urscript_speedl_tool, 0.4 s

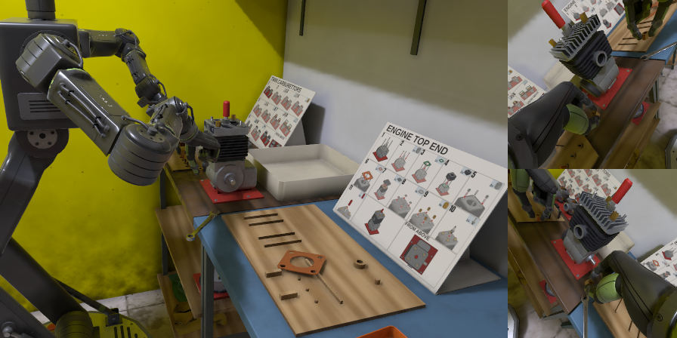R -129 432 1137, 0 99 12, 65 -9 75, 2, tips 16 35 124, 16 59 125, 7 45 63, -10 43 56, -22 42 51. L -211 451 1352, 7 99 -8, -99 8 13, 2, tips 15 -35 124, 16 -59 126, 6 -45 63, -10 -43 56, -22 -42 51. Base. Camera 559, 2 35 94, 100 -4 0

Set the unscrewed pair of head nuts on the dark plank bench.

speedl(in_tool([-0.013, -0.021, 0.201, 0.00, 0.00, 0.00]), a=5) # right
rq_move(255) # right
set_thumb([0.000, 0.000, 0.000]) # right
set_index([0.000, 0.000, 0.000]) # right
set_middle([0.000, 0.000, 0.000]) # right
set_ring([0.000, 0.000, 0.000]) # right
set_little([0.000, 0.000, 0.000]) # right
speedl(in_tool([-0.012, 0.016, 0.166, 0.00, 0.00, 0.00]), a=5) # left
rq_move(255) # left
set_thumb([0.000, 0.000, 0.000]) # left
set_index([0.000, 0.000, 0.000]) # left
set_middle([0.000, 0.000, 0.000]) # left
set_ring([0.000, 0.000, 0.000]) # left
set_little([0.000, 0.000, 0.000]) # left
set_base([0.000, 0.000, 0.000])
